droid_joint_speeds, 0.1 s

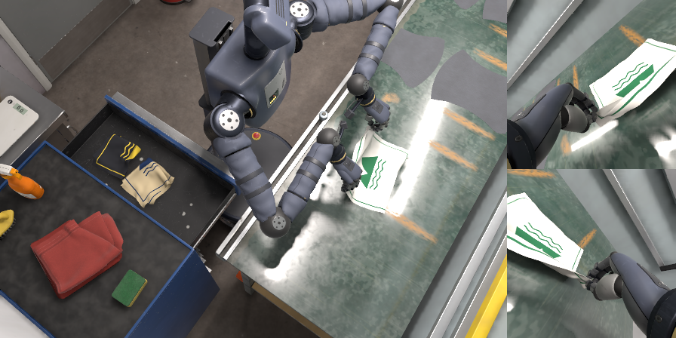R joints 64 30 -81 125 31 -104 77, 455 -81 128, 0 -17 -98, 100 5 0, 0, tips 16 47 122, 22 57 126, 5 54 124, -13 51 121, -28 53 109. L joints 87 51 -111 133 35 -79 96, 444 175 108, 0 5 -100, -100 -4 0, 0, tips 15 -46 121, 21 -58 125, 4 -54 123, -12 -52 122, -27 -54 109. Torso joints 708. Base. Camera 487 -709 1581, -21 32 -92, 86 52 -2

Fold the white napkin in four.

[-0.01, 0.00, 0.02, 0.04, 0.06, -0.05, 0.01, 1.00, 0.000, 0.000, 0.000, 0.000, 0.000, 0.000, 0.000, 0.000, 0.000, 0.000, 0.000, 0.000, 0.000, 0.000, 0.000, 0.00, 0.02, 0.01, 0.03, 0.07, 0.00, -0.02, 1.00, 0.000, 0.000, 0.000, 0.000, 0.000, 0.000, 0.000, 0.000, 0.000, 0.000, 0.000, 0.000, 0.000, 0.000, 0.000, 0.000, 0.000, 0.000, 0.00]
